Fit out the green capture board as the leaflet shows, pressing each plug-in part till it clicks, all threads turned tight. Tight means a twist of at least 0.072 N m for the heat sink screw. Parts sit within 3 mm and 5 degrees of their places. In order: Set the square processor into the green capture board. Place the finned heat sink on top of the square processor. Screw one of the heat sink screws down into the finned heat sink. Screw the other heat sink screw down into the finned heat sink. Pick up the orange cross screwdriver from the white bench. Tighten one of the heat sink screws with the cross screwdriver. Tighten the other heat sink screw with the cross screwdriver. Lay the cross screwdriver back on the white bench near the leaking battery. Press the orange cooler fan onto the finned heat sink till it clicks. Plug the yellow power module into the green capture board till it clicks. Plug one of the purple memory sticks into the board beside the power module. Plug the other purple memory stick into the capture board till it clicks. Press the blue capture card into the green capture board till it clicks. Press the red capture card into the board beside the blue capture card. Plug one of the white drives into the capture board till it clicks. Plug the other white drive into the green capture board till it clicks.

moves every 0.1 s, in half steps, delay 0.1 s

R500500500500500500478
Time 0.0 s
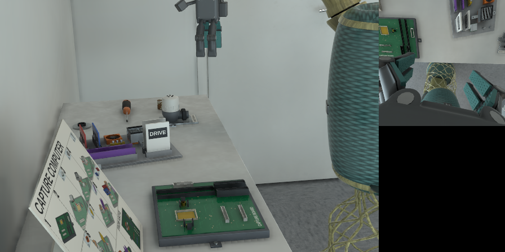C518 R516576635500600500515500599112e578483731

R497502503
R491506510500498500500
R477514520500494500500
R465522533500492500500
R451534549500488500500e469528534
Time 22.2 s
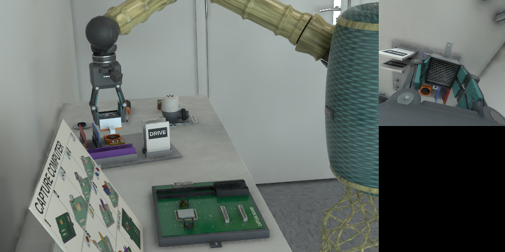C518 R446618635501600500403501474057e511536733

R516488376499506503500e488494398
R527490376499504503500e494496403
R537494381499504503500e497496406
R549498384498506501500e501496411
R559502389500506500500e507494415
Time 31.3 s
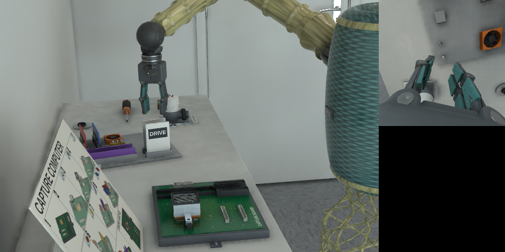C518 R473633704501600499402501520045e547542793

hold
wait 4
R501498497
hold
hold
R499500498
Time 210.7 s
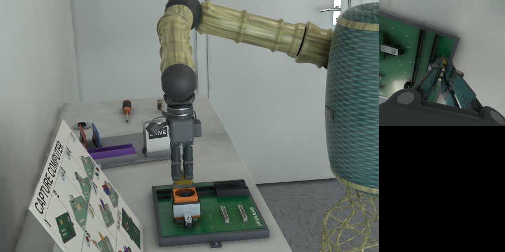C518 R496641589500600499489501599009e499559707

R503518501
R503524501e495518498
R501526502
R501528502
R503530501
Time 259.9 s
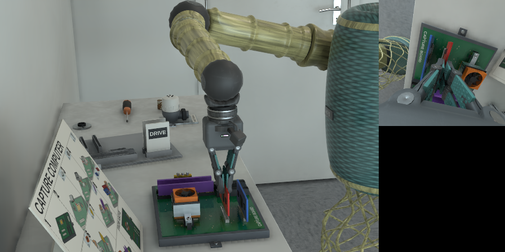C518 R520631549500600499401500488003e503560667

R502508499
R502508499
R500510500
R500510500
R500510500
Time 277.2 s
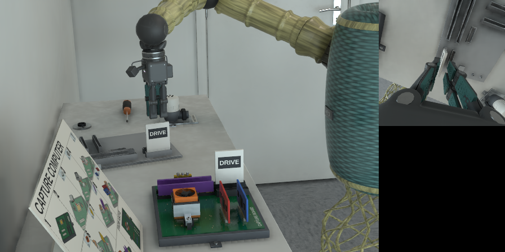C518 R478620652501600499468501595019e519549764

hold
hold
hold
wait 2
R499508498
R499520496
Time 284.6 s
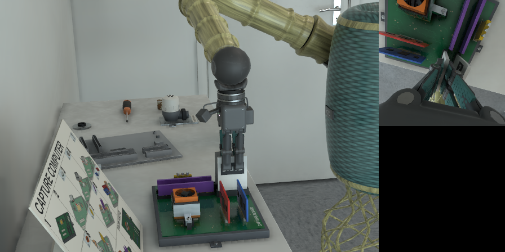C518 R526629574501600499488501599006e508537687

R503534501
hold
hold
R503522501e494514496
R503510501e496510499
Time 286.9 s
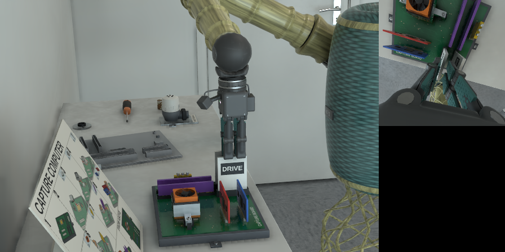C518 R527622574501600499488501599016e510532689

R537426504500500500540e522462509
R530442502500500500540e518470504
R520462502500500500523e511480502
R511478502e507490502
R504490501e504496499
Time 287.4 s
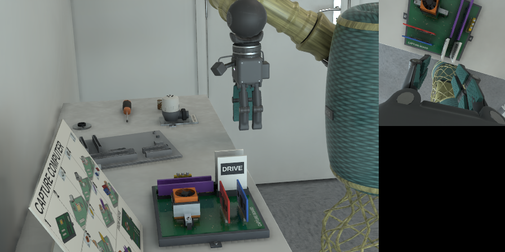C518 R536602575501600499488501599060e515523691

R502496499e501500497
hold
hold
hold
hold
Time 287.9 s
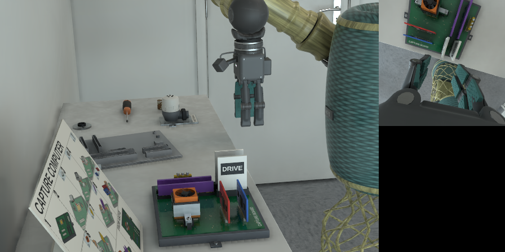C518 R536601575501600499488501599060e515523692

hold
hold
hold
hold
hold
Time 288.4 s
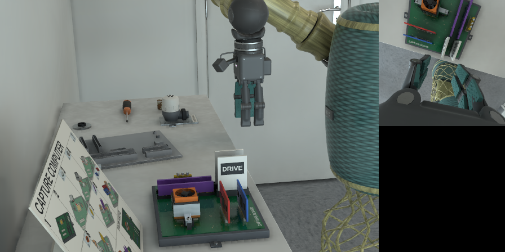C518 R536601575501600499488501599060e515523692

done
